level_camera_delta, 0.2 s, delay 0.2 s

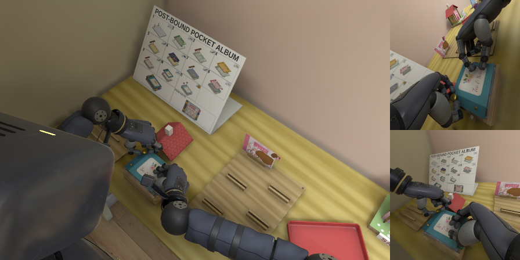R -93 807 434, -59 71 39, 54 -1 84, 8, tips 15 35 124, 23 58 126, 6 58 125, -10 40 66, -21 39 60. L -134 827 524, 0 100 0, -99 0 -10, 11, tips 17 -28 107, 18 -64 107, 6 -44 67, -10 -42 60, -22 -41 54. Base. Camera 896, 2 80 60, 100 -2 0

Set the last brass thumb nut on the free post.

R501504500499500500502t500500500i500500499m500504502r500500500l500500500 L500501501500500500506t500504499i499495500m500500507r500501505l500500503 B500500500
